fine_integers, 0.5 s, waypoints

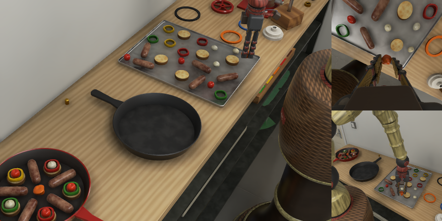R 303 -347 100, -1 0 -100, 6 -100 0, 33. Base. Camera 621 1237 1226, -1 -73 -68, -100 -5 7
30254,-34750,9995,31377,885,-118,3290,0,0,0

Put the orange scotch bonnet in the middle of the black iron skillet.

37157,-26386,10547,30345,-8210,-62,2867,8,2,3
